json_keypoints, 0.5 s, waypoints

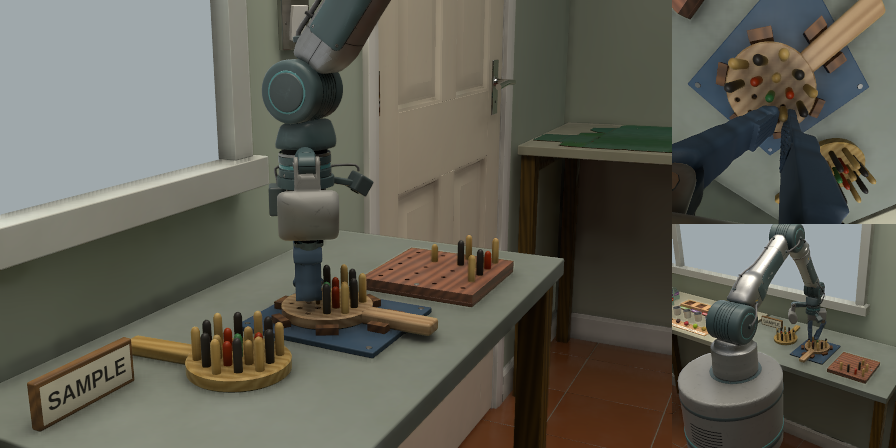R 642 -44 870, -1 1 -100, -44 90 1, 8. Base. Camera 236 839 1200, 37 -90 -25, -93 -38 -2
{"arm": {"points": [642.3, -45.6, 989.7, 647.8, -56.7, 869.5, 635.4, -31.2, 869.9]}, "base": [0.0, 0.0, 0.000]}

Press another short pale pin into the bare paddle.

{"arm": {"points": [642.8, -45.6, 981.1, 646.3, -53.0, 861.0, 637.6, -35.0, 861.3]}, "base": [0.3, 0.0, 0.000]}
